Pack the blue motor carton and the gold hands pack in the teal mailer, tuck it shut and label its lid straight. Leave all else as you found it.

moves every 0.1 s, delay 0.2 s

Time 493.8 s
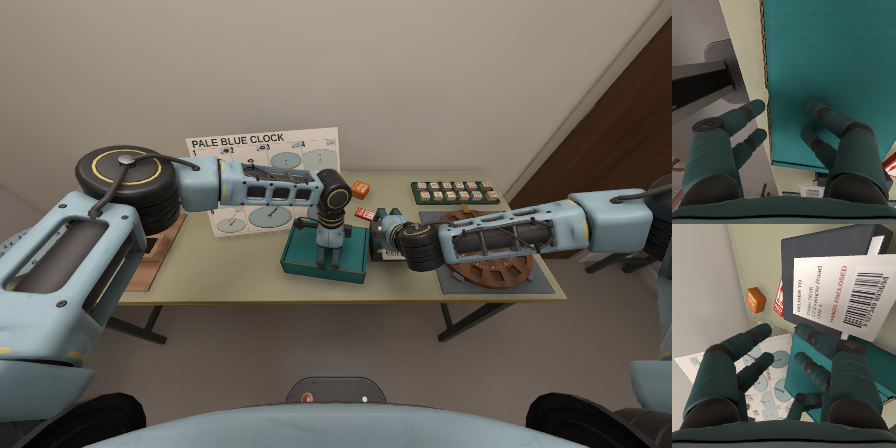C552 R532623341490565575498576435024t519480631i519520631m481520631r481480631e603550286 L496635327498599485516515598044t519531631i519471631m481471630r481529631e434552303 E500552

L498498500t500499500
hold
hold
R500499499
R504507490506501499500 L492496506501500500500
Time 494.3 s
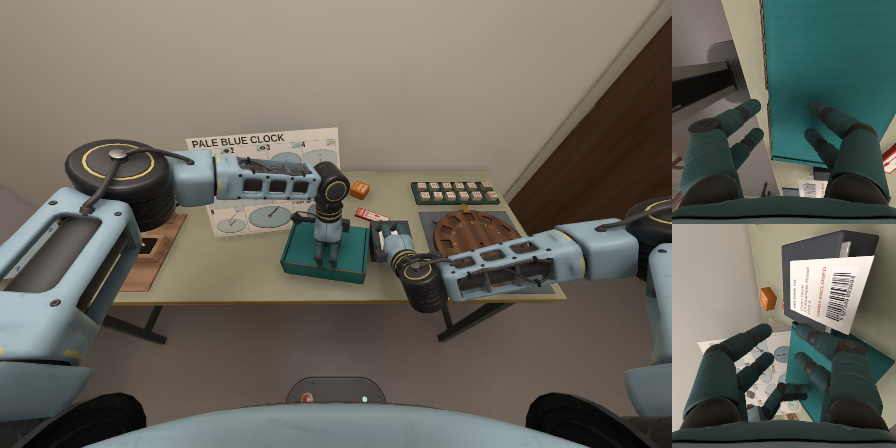C552 R532623334491554584497584445024t519480631i519520631m481520631r481480631e604557285 L495633328498599484516516597048t519532631i519468631m481468631r481532631e433550303 E500552

R513526469521503496500e498551489 L473488526505500500500
R521542454532505495500e497579476 L456482544508500499500
R525547456533505496500e498582467 L448483552509500499500
R523540470526504498500e499563466 L448487550509500499500
R517530489517503499500e500541473 L453491545508500499500
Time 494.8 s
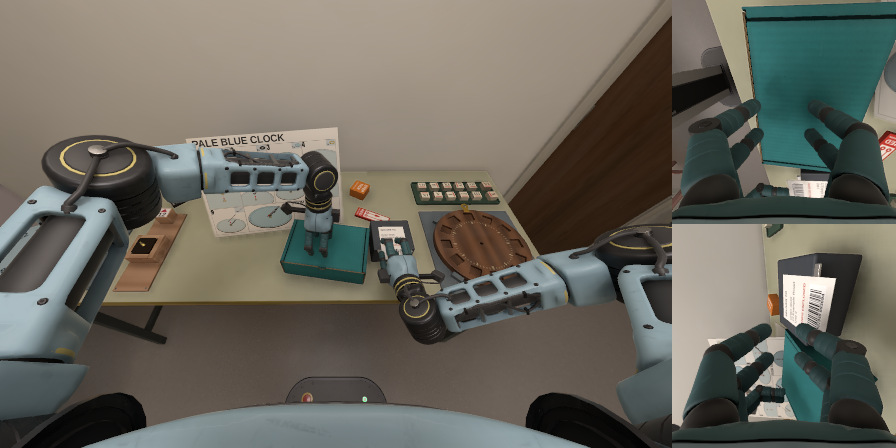C552 R536631327496537593499593463024t519480631i519520631m481520631r481480631e603567283 L487629337499599489516511598048t519532631i519468631m481468631r481532631e429549303 E500552

R512520504510502499500e500524482 L460494538507500499500
R506512512e499512491 L470496528506500500500
R503507513 L479498519504500500500
R501503510 L487498511
R500501506
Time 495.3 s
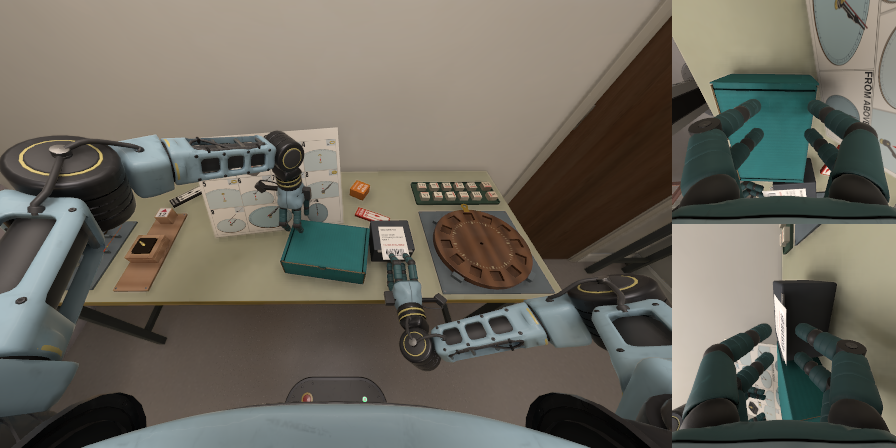C552 R542640325500517598500598483024t519480631i519520631m481520631r481480631e603585273 L472626353500600498516502599048t519532631i519468631m481468631r481532631e422548301 E500552

R500500503 L496499502501500500500
hold
hold
hold
hold
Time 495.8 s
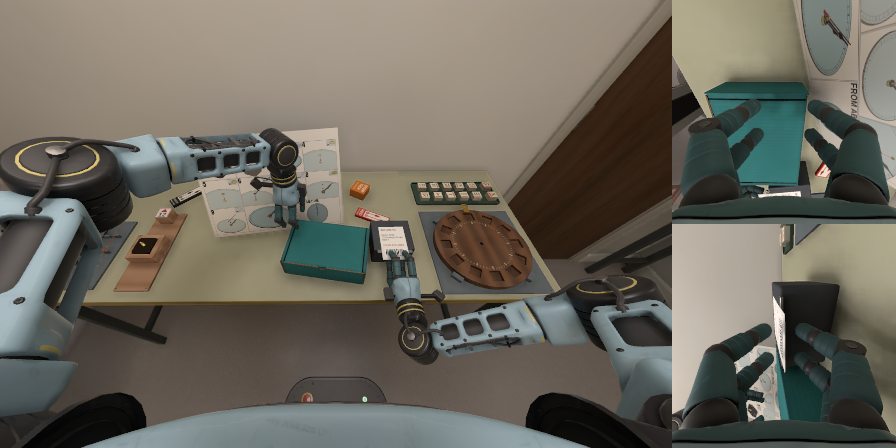C552 R543641327500517598500598483024t519480631i519520631m481520631r481480631e603585273 L469626355500600500516500599048t519532631i519468631m481468631r481532631e420548301 E500552

hold
hold
L501499499
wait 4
Rt500505500i500495500m500495500r500505500
hold
Rt500505500i500495500m500495500r500505500
Rt500505500i500495500m500495500r500505500
